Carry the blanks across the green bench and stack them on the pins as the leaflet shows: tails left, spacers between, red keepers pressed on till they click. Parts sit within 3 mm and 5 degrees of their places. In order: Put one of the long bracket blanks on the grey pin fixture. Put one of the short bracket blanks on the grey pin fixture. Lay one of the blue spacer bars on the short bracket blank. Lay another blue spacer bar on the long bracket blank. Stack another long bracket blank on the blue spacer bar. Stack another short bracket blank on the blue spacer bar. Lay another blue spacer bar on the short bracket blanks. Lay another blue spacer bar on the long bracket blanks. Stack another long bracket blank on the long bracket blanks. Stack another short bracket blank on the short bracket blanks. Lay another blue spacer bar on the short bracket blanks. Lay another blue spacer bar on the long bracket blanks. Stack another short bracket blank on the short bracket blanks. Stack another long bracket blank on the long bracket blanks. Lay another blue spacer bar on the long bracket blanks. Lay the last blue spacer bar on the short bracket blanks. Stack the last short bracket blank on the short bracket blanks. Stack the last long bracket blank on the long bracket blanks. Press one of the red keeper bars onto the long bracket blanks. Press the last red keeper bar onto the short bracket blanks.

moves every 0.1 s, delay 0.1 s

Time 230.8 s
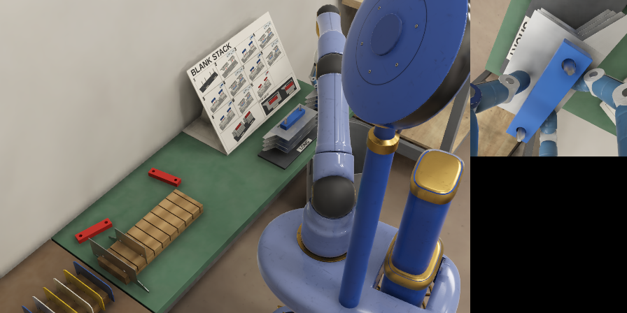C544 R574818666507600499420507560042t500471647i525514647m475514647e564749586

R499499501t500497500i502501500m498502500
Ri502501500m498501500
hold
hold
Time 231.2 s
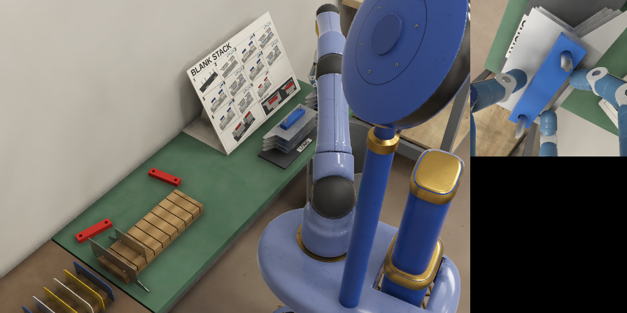C544 R574817666507600499420507560048t500468647i528516647m472516647e563749586

hold
R500489500
R499476499500499500500t500503500i497498500m503499500
R496465496500497500500t500509500i492496500m508496500
R490462492500494500500t500512500i489494500m511494500
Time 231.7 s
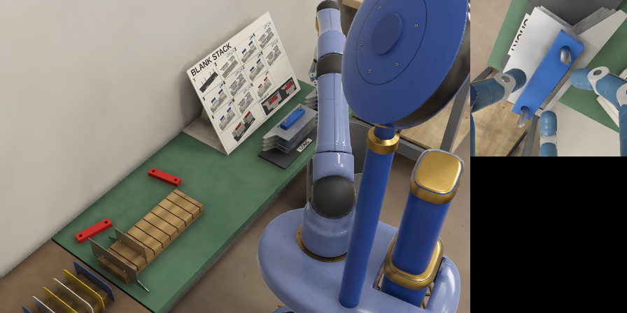C544 R574813666507600499420507559047t500468647i527516647m473516647e563749586

R477473481499491500500t500512500i489494500m511494500
R465488470499490501500t500504499i495497498m505497498
R459496464499490501500t500502500i498499500m502499500e488459467
R459497464499490500500t500502499i498499499m502498499e490466468
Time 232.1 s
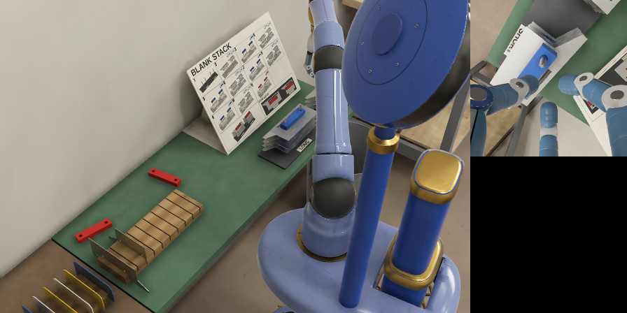C544 R564802658507600499413506549022t500481647i516510647m484510647e559736577

R460498464499489500500t500507498i493496497m507496497e489472470
R460498464499490501500t500501500i499500500m501500500
R460498464499490501500t500503499i496497498m504498498
R461499464499490501500t500498501i502501502m498501502
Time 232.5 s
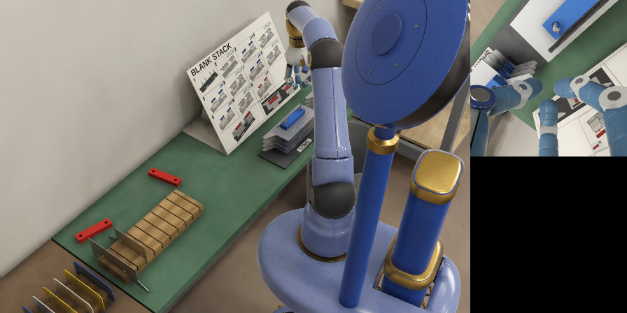C544 R547801642507600500407506535013t500485645i512507645m488507645e555722564

R461499463499490501500t500502499i498499499m502499499
R461498463499490501500t500505498i494496497m506496497
R462498463499490501500t500499501i501501501m499501501
R462499463499489501500i503502502
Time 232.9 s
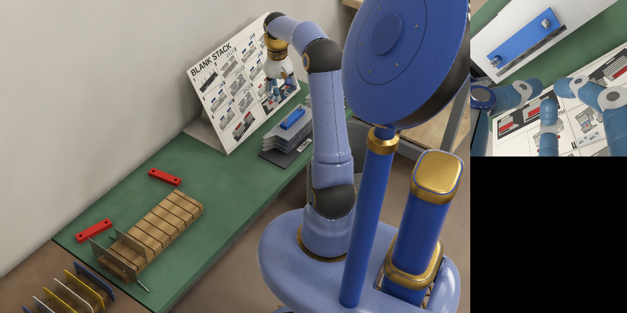C544 R530801626506600501402506520010t500486645i511506644m489507644e551715552

R462499462499489501500
R462499462499490501500
R462499462499490501500
R463499462499490501500m499500500
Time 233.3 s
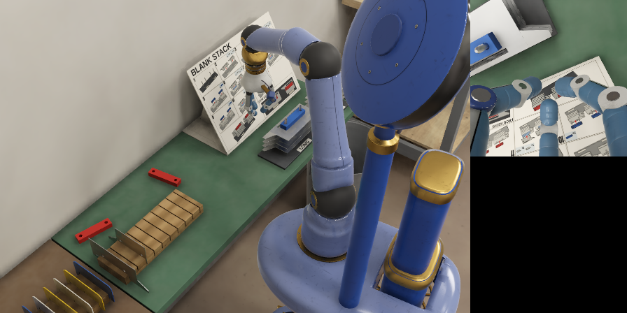C544 R513801609505600502400505505016t500484647i514508646m487508646e548711542

R463499461499490501500
R464499461499490500500
R464499461499489500500
R464500460499489501500
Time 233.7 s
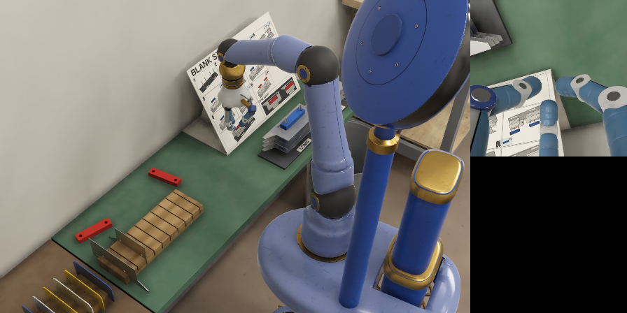C544 R497800592504600502401504489016t500484647i514508646m486508646e546709536

R464500461499490501500
R464499460499490501500
R465499460499490501500
R466500460499490501500
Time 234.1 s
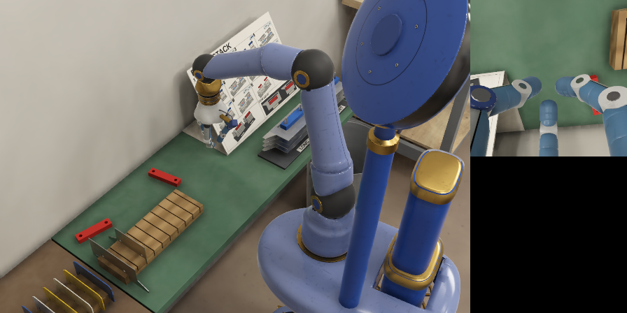C544 R479800573503600502404503472017t500484647i514508646m486508646e541709531

R465500460499489501500
R465500459499489501500
R466500459499490501500
R467500458499490501500e483506503
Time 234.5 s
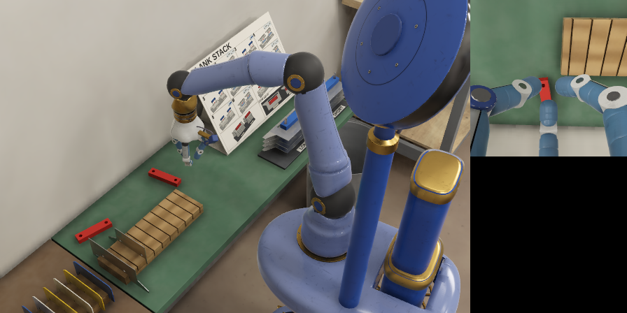C544 R466800557502600502409503458017t500484647i514508646m486508646e536710531

R467500458499490501500
R467500458499490502500
R467500458499489502500
R468500458499489501500
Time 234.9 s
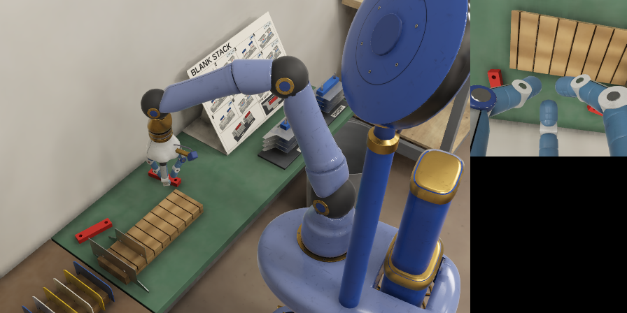C544 R451800539501600501416502445017t500484647i514508646m486508646e527713531

R468500458500490501500
R469502457500490501500
R470509458499490501500
R472517463499490501500
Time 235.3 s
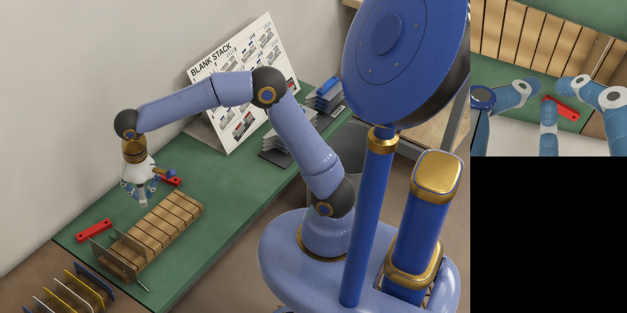C544 R436801517500600501428501431017t500484647i514508646m486508646e512721528

R480529473499490502500
R490537485500491502500
R497532495500494502500
R499521499499496501500
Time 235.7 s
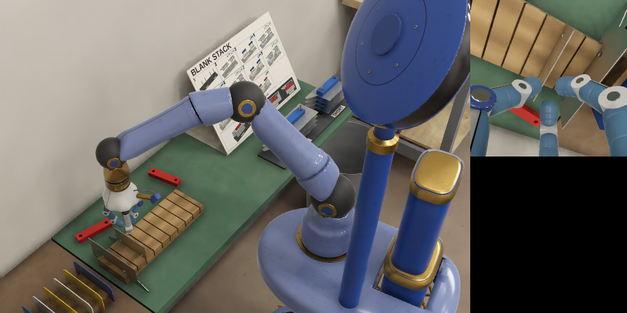C544 R429814507499600501438500422017t500484647i514508646m486508646e503727527

R501510500
R501503500
hold
hold
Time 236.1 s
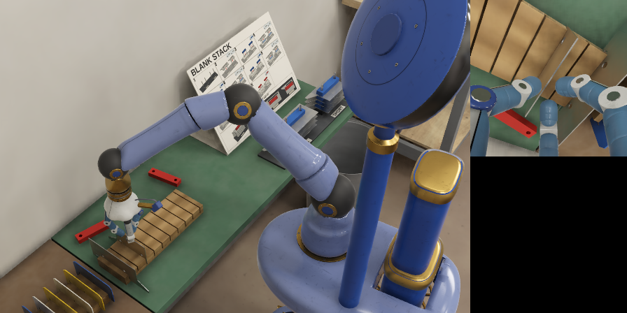C544 R428818507499600500440499420017t500484647i514508646m486508646e503728527

R500508501500499500500
R499515500t500503500i498499500m502499500
R499517500t500505500i496498500m504498500
R500514500t500505500
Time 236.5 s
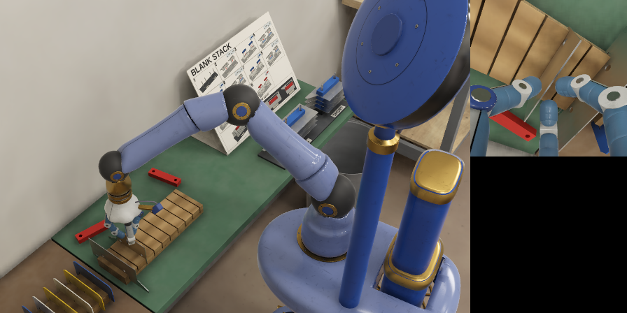C544 R428821507499600500440499420016t500484647i514508646m486508646e501729527

R501508500t500505500i496497500m504498500
Rt500505500i496497500m504497500
Rt500505500i496497500m504497500
Rt500500499i496497500m504497500
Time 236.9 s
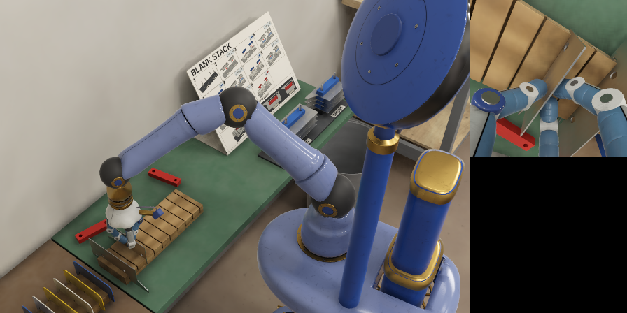C544 R428825507499600500440499420005t500490647i509506647m490506647e500731527

Ri495497499m500500499
Rt500513493i487492491m513492491
Rt500524486i476485479m525485479
Rt500531479i468481468m533481469
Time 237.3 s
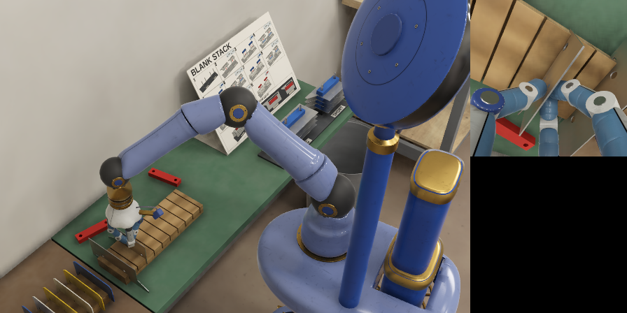C544 R428825507499600500440499420001t500490646i506504647m493504646e500731527

Rt500528480i469481469m532481470
Ri470481470
R500498500
R500492500
R500485500
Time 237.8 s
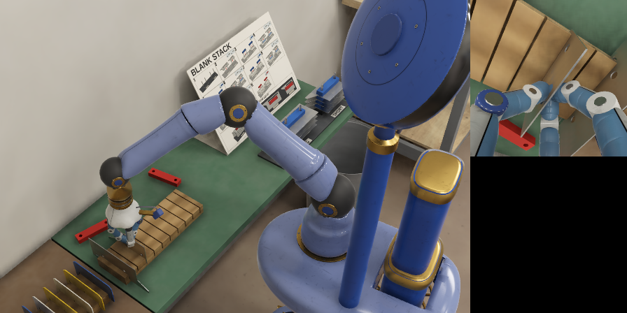C544 R428825507499600500440499420000t500493646i504504645m495504645e500730527

R500480500
R500476500
R500470500
R500466500
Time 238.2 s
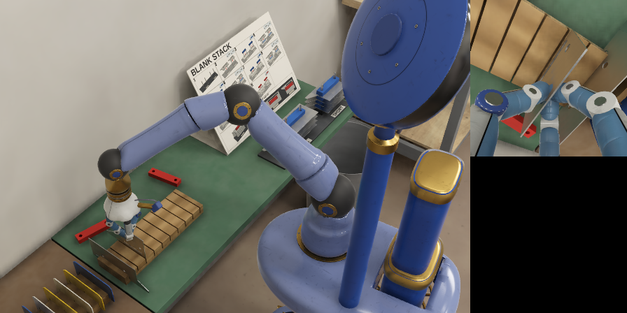C544 R428817507499600500440499420000t500493646i504504645m495504645e503728527

R500470500
R500476500
R500486500
hold
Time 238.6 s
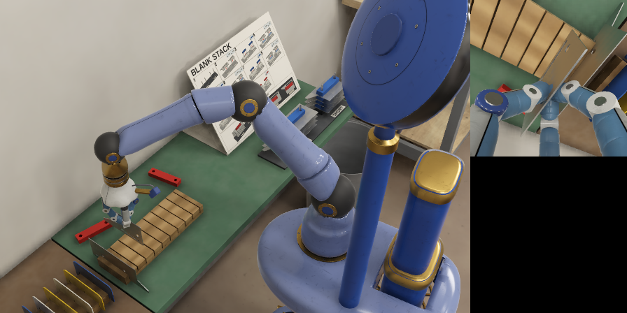C544 R428803507499600500440499420000t500493646i504504645m495504645e506725526

hold
hold
R500492501499503500500
R500484501496507499500
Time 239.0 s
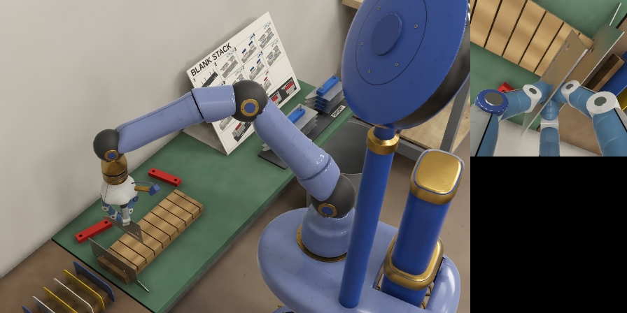C544 R428803507499600500440499420000t500493646i504504645m495504645e506725526

R503475504493511498500e505498508
R506471508492515498500e509496511
R513474515491516497500e516491512
R520481520490516497500
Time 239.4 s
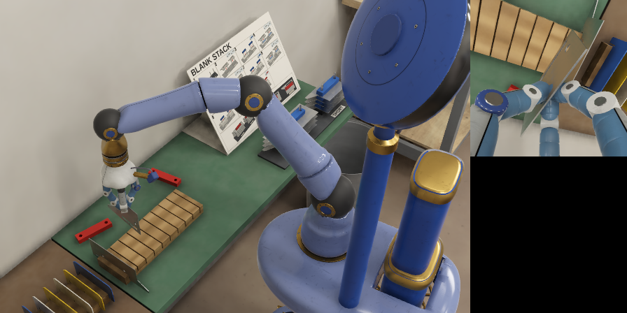C544 R431791510501599488424493435000t500493646i504504645m495504645e511722530

R524489524490516497500
R525494526490517497500
R526497527490517497500
R526498527489516497500
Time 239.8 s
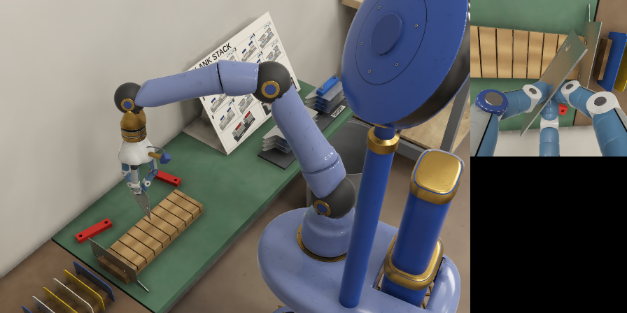C544 R442788521499596473410487458000t500493646i504504645m495504645e522716535

R526498527489516497500
R526498527490516497500
R527498526490516497500
R527499526490516497500
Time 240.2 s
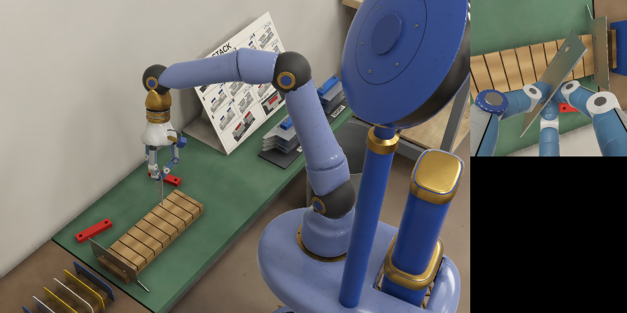C544 R452787530495592461403486480000t500493646i504504645m495504645e531713537

R527499526490516497500
R526498526490516497500
R526498526490515498500
R527499527490515498500
